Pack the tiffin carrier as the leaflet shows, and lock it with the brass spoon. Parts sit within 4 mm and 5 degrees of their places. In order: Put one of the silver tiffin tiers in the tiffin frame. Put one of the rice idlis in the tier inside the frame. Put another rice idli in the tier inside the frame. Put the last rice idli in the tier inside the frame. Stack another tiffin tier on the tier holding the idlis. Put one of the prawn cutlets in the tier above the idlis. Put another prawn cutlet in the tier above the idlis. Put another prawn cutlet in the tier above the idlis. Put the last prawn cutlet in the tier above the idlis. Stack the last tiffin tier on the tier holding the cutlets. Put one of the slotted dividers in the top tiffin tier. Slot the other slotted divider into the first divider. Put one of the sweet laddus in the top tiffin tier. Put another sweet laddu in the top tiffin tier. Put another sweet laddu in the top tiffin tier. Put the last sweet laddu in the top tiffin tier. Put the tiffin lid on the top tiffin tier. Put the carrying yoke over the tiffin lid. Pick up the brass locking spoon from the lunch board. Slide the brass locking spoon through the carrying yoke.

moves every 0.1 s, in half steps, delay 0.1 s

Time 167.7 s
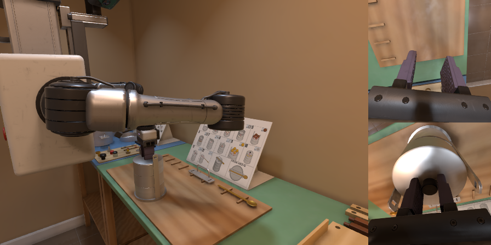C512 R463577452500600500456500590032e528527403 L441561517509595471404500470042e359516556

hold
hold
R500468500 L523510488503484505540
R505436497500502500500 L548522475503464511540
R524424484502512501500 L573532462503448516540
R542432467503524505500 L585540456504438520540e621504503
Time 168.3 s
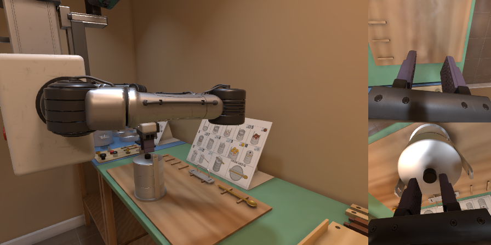C512 R466564450499600502462498592032e530520400 L452566511508597475418492444049e372518557

R566458443505540512500 L591542451506432521540
R588486427506554514500 L593540452507430517540
R598500418505560516500 L591542451508428515500
R598504418505560518500e499510313 L589542451508428515500
R599502420502558520500e482502320 L590542453508428513500
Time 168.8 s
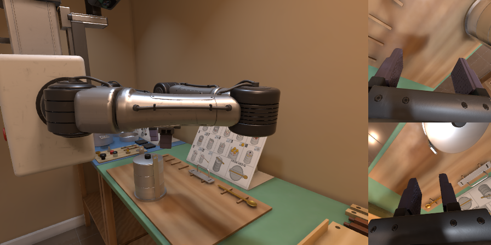C512 R490561429487599510513492599032e536520358 L478577497504599486472488405093e406520552

R599502420500558519500e466500336 L592542454507430511500
R597502420500558519500e454502355 L590544453507428511500
R591498424500554521500e450496375 L589540453510428509500
R574500440499542516500 L588540455510430507500
R553500458498530512500 L585536458509434505500
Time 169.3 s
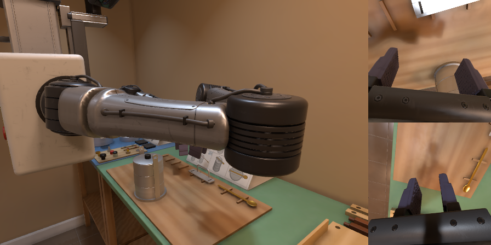C512 R512561411477596518555497583032e524519321 L500588485501600495531495405094e434527535

R528502479498516506500 L567530467508448502500
L545520477506464502500
L522510490504480501500
R497500501
hold
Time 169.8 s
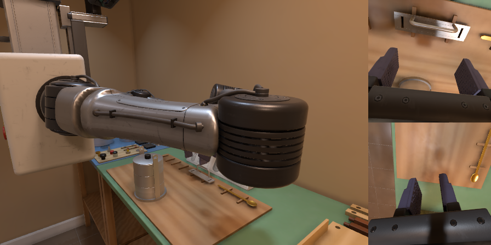C512 R516561409476595519561500579032e522519318 L511593480500600500558500418094e445530525

hold
L513516511
L527534519
L527546519
L521550513e510524482
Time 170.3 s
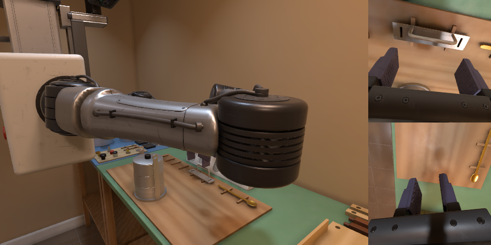C512 R516561409476595519561500579032e522519318 L515599483500600500558500418094e446534522

L510550507e507522485
L503544503e504522489
L502540501
L500534500
L500518500
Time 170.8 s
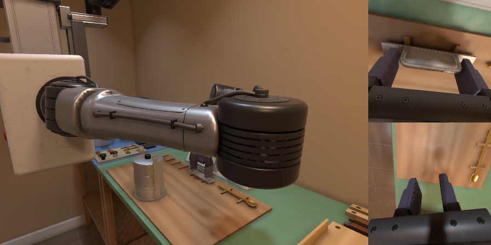C512 R516561408476595519561500579032e522520318 L516611484500600500558500418094e447540519

L500506500
hold
L500500500498498499460
L500500500498498499460
L500500500500500500460
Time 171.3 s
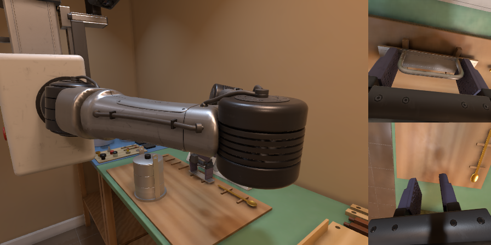C512 R516561409476595519561500579032e522520318 L516612484500600499558499419094e447541519

hold
hold
L500500500500500500460
L500500500500500500490
L500500500500500500490
L500500500500500500490
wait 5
L492470498
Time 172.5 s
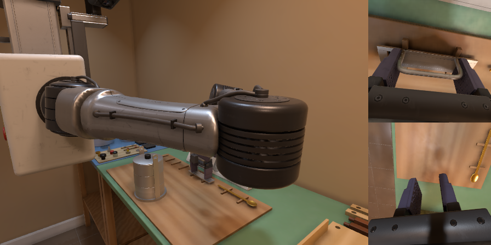C512 R516561409476595519561500579032e522520318 L516612484500600499558499419085e447541519

L480438490
L455422475e487452534
L431420459
L417420451499502502500
L415420450
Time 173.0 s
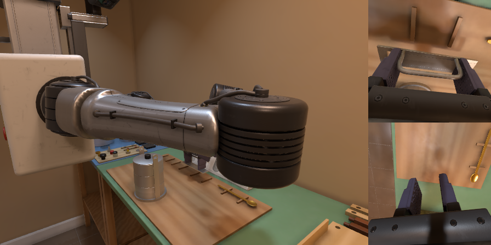C512 R516561409476595519561499579032e522520318 L502592476501600500557499418085e442529528

L415420450
L415420450e488450517
L416418448500502500500
L416420448
L415422450
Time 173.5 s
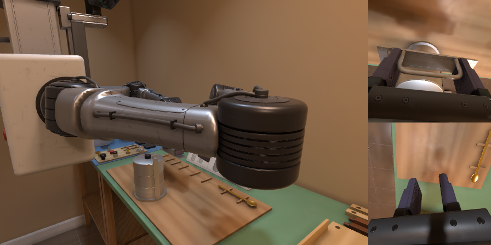C512 R516561409476595519561499579032e522520318 L482572464501600500557499418085e438517533

L422430454
L447474468
L474518481
L490524491
hold
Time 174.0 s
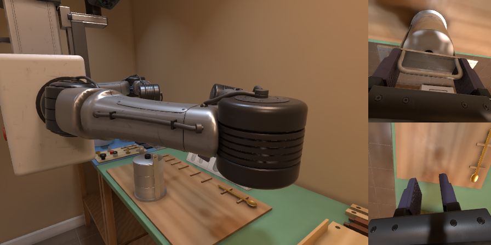C512 R516561409476595519561500579032e522520318 L467565455500600500557500418085e439514532

hold
hold
L500500500
L493502496
L483508488
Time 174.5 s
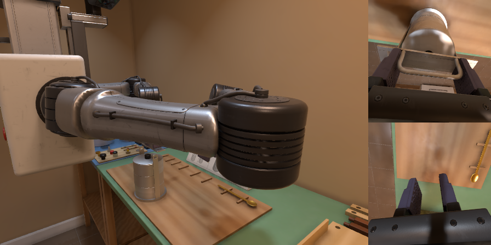C512 R516561409476595519561499579032e522520318 L466566454501600500557500418085e439515532

L480514485
L487518489
L493514496
hold
hold
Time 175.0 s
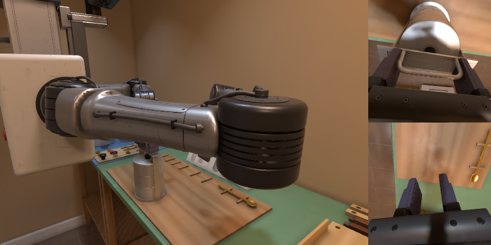C512 R516561409476595519561500579032e522520318 L464569452500600500557500418085e440517531

L500500500502500501500
hold
hold
L500514500
L500526500
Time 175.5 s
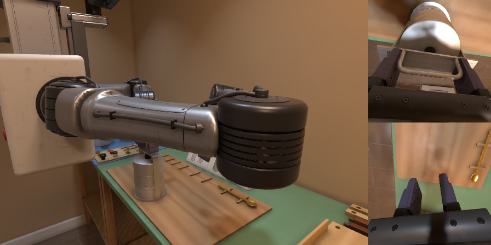C512 R516561409476595519561499579032e522520318 L464570452500600501557500418085e441518531

L500520500
hold
hold
L500500500500500500510
L500500500500500500508
hold
